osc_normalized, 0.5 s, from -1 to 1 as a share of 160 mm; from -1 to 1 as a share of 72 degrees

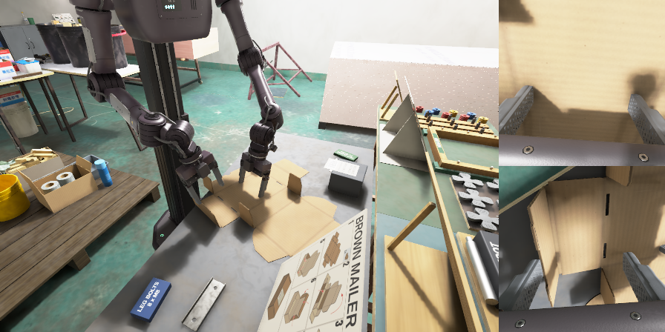R 420 -162 90, 21 21 -95, 0 98 22, 85. L 433 12 17, -1 -23 -97, 100 -6 0, 100. Base. Camera 951 -505 605, -59 58 -56, 70 71 0

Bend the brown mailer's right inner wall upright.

[0.023, 0.251, -0.069, -0.017, 0.035, -0.004, -0.53, 0.001, 0.005, -0.002, 0.001, -0.002, 0.000, -0.82, 0.000, 0.001, 0.001]
